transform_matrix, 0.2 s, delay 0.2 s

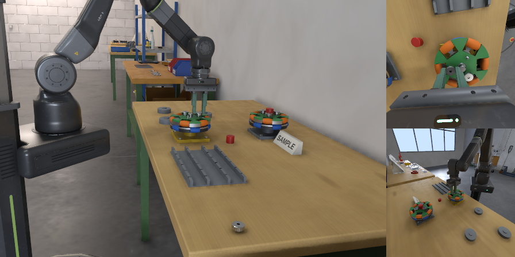R 444 -288 104, 0 0 -100, -74 67 0, 23. Base. Camera -584 -1010 388, 78 56 -27, 59 -80 3
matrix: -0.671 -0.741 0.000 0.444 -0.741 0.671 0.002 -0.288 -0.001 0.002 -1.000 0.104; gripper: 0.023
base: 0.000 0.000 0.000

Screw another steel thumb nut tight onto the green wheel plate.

matrix: -0.998 0.068 -0.004 0.444 0.068 0.998 0.002 -0.287 0.004 0.002 -1.000 0.104; gripper: 0.017
